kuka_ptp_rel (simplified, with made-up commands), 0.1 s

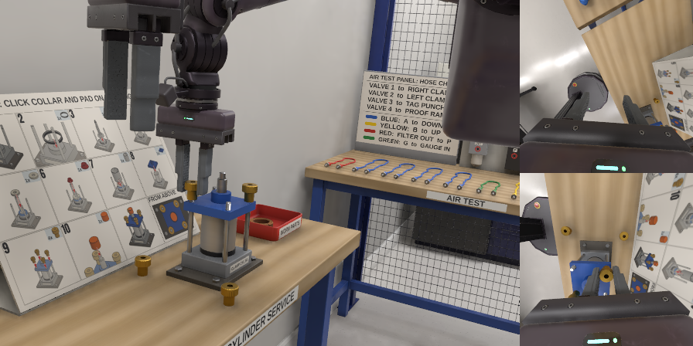R joints 100 12 -112 81 -72 12 62, 513 -30 143, 0 0 -100, 99 14 0, 23. L joints 147 61 -132 127 -83 25 29, 378 277 292, 0 0 -100, 88 -48 0, 62. Torso joints 786. Base. Camera 27 678 358, 45 -87 -21, -88 -48 8

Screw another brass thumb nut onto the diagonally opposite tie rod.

R: PTP_REL {A1 -0.01, A2 -0.05, A3 0.03, A4 -0.10, A5 -0.07, A6 0.01, A7 12.21}
R: GRIP(0.0)
